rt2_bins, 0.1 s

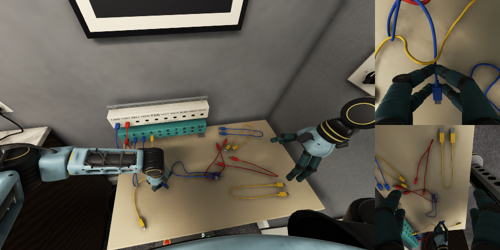R 282 -371 1021, 5 26 -96, -98 19 0, 112, tips 18 -66 131, 19 66 131, -19 66 131, -19 -66 131. L 349 70 822, 8 6 -100, 62 -78 1, 0, tips 18 1 131, 19 -9 131, -19 -13 130, -19 13 130. Base. Camera 128 -15 1448, 63 -11 -77, -17 -99 0

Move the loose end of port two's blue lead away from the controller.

0 128 128 128 128 128 128 0 128 128 128 128 128 128 128 128 128 128 128 128 125 129 126 126 131 109 255 128 128 128 128 128 128 128 128 128 128 128 128 128 128 128
